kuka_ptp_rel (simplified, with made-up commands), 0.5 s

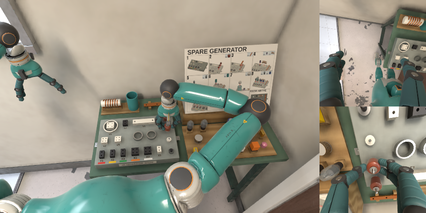R joints 114 91 -75 126 -76 87 161, 420 -260 893, 0 0 -100, 17 99 0, 26, tips 0 -22 146, 12 20 147, -12 21 146. L joints 147 71 -84 85 -62 110 -40, 507 216 1110, 0 0 -100, 0 -100 0, 126, tips 0 75 145, 12 -74 147, -12 -74 147. Torso joints 360. Base. Camera -87 -134 1621, 65 -11 -75, -18 -98 -1

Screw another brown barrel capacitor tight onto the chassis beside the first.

R: PTP_REL {A1 -0.50, A2 -0.36, A3 0.67, A4 -0.46, A5 0.03, A6 0.31, A7 -39.59}
R: GRIP(32.8)
R: SET_thumb({thumb_x 0.0, thumb_y -2.8, thumb_z 0.3})
R: SET_index({index_x 0.0, index_y 4.1, index_z 0.2})
R: SET_middle({middle_x 0.0, middle_y 2.1, middle_z 0.2})
L: PTP_REL {A1 0.05, A2 -0.02, A3 0.01, A4 -0.06, A5 0.00, A6 0.05, A7 -0.01}
